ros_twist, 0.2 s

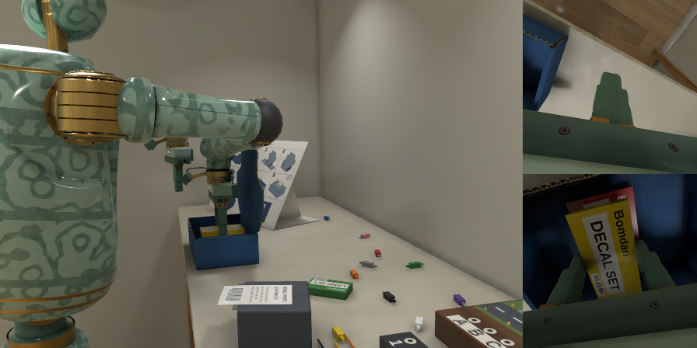R 446 27 870, -1 0 -100, 38 92 0, 56. L 433 246 952, -1 0 -100, 14 99 0, 0. Base. Camera -128 -978 1165, 57 81 -14, 81 -58 -3

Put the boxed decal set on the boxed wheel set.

right_twist: {linear: {x: -0.003, y: 0.001, z: -0.100}, angular: {x: 0.00, y: 0.00, z: 0.00}}
right_gripper: {position: 0.050}
left_twist: {linear: {x: 0.000, y: 0.000, z: 0.000}, angular: {x: 0.00, y: 0.00, z: 0.00}}
left_gripper: {position: 0.000}
cmd_vel: {linear: {x: 0.000, y: 0.000}, angular: {z: 0.00}}
